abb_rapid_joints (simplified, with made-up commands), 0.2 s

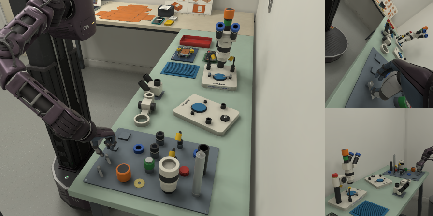R joints 56 83 -89 76 141 -52 -116, 383 -439 41, 18 -5 -98, 25 97 0, 24, tips 13 21 104, 20 58 106, 5 57 105, -8 34 56, -18 33 50. Torso joints 692. Base. Camera 732 -965 651, -23 78 -59, 96 28 0
MoveAbsJ [55.6,82.9,-89.1,76.1,141.3,-52.0,-115.7], v10, fine, tool0;
g_MoveTo 24.1;
Set_thumb [12.8,20.9,104.1];
Set_index [19.9,57.7,105.6];
Set_middle [4.9,57.4,105.3];
Set_ring [-8.4,34.1,55.6];
Set_little [-17.6,32.7,50.2];
Set_torso [691.9];
Set_base [0.0,0.0,0.0];

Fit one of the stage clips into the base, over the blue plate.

MoveAbsJ [53.9,81.6,-89.3,74.8,142.6,-50.7,-117.7], v80, fine, tool0;
g_MoveTo 24.3;
Set_thumb [13.0,20.3,104.1];
Set_index [19.9,56.8,105.0];
Set_middle [4.9,57.6,104.7];
Set_ring [-8.5,34.1,55.7];
Set_little [-17.9,32.8,50.1];
Set_base [0.1,-0.1,0.0];
